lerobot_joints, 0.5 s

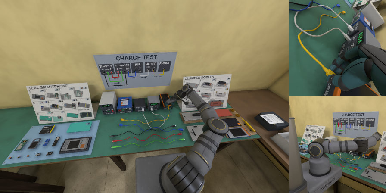R joints 61 86 86 68 -48 80 -81, 525 -106 51, 0 0 -100, 11 99 0, 7, tips 14 30 104, 21 49 105, 6 50 106. Torso joints 514. Base. Head -6 44. Camera 20 150 690, 72 -7 -69, -10 -99 0
{"j1.pos": 61.4, "j2.pos": 86.2, "j3.pos": 85.5, "j4.pos": 67.9, "j5.pos": -48.3, "j6.pos": 80.4, "j7.pos": -81.5, "grip.pos": 8, "thumb_x.pos": 14.4, "thumb_y.pos": 29.9, "thumb_z.pos": 103.8, "index_x.pos": 21.5, "index_y.pos": 48.9, "index_z.pos": 105.3, "middle_x.pos": 5.7, "middle_y.pos": 49.8, "middle_z.pos": 106.3, "t1.pos": 513.6, "forward.pos": 0.0, "left.pos": 0.0, "turn_left.pos": 0.0, "pan.pos": -5.8, "tilt.pos": 44.1}

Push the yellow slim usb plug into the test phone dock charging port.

{"j1.pos": 59.1, "j2.pos": 86.5, "j3.pos": 85.4, "j4.pos": 64.1, "j5.pos": -48.3, "j6.pos": 80.8, "j7.pos": -82.7, "grip.pos": 0, "thumb_x.pos": 17.2, "thumb_y.pos": 52.9, "thumb_z.pos": 93.8, "index_x.pos": 17.9, "index_y.pos": 35.9, "index_z.pos": 99.9, "middle_x.pos": 4.9, "middle_y.pos": 39.3, "middle_z.pos": 101.1, "t1.pos": 513.6, "forward.pos": 0.0, "left.pos": 0.0, "turn_left.pos": 0.0, "pan.pos": -5.8, "tilt.pos": 44.1}
